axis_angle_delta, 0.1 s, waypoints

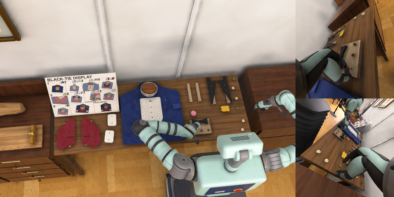R 399 -337 1002, 0 0 -100, 20 98 0, 17, tips 13 19 104, 13 60 105, 5 36 62. L 336 60 899, 0 0 -100, -70 71 0, 4, tips 14 -26 91, 15 -48 92, 5 -37 59. Base. Camera -232 482 2761, 40 -7 -91, -10 -99 3

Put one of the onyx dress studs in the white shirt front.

right position: 0.0 0.0 0.0; gripper: 1.7; thumb: 0.0 0.0 0.0; index: 0.0 0.0 0.0; middle: 0.1 0.0 -0.1
left position: 0.8 1.6 1.1; rotation: -0.10 -0.03 1.00 0.5; gripper: 0.1; thumb: 0.0 -0.2 0.0; index: 0.0 0.1 -0.1; middle: 0.0 0.0 0.1
base: 0.0 -0.1 0.0
